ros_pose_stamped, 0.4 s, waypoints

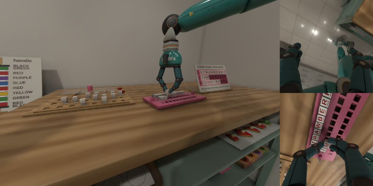R 348 -433 59, -3 1 -100, -100 -3 3, 11, tips 0 -14 145, 12 12 145, -12 16 147. L 289 332 258, 0 0 -100, 0 -100 0, 126, tips 0 75 145, 12 -74 147, -12 -74 147. Base. Head -46 14. Camera 163 -67 136, 68 -70 -24, -72 -70 0
right_pose: {position: {x: 0.3481, y: -0.4325, z: 0.0589}, orientation: {x: 0.717, y: -0.697, z: -0.015, w: 0.005}}
right_gripper: {position: 0.0110}
right_thumb: {thumb_x: 0.0000, thumb_y: -0.0144, thumb_z: 0.1447}
right_index: {index_x: 0.0115, index_y: 0.0118, index_z: 0.1451}
right_middle: {middle_x: -0.0115, middle_y: 0.0156, middle_z: 0.1465}
left_pose: {position: {x: 0.2886, y: 0.3316, z: 0.2577}, orientation: {x: -1.000, y: -0.001, z: 0.000, w: 0.000}}
left_gripper: {position: 0.1261}
left_thumb: {thumb_x: 0.0000, thumb_y: 0.0751, thumb_z: 0.1454}
left_index: {index_x: 0.0115, index_y: -0.0741, index_z: 0.1465}
left_middle: {middle_x: -0.0115, middle_y: -0.0741, middle_z: 0.1465}
base: {forward: 0.0000, left: 0.0000, turn_left: 0.000}
head: {pan: -0.800, tilt: 0.245}

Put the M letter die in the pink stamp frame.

right_pose: {position: {x: 0.3486, y: -0.4320, z: 0.0495}, orientation: {x: 0.716, y: -0.698, z: -0.017, w: 0.005}}
right_gripper: {position: 0.0000}
right_thumb: {thumb_x: 0.0000, thumb_y: -0.0105, thumb_z: 0.1434}
right_index: {index_x: 0.0115, index_y: 0.0115, index_z: 0.1451}
right_middle: {middle_x: -0.0115, middle_y: 0.0087, middle_z: 0.1436}
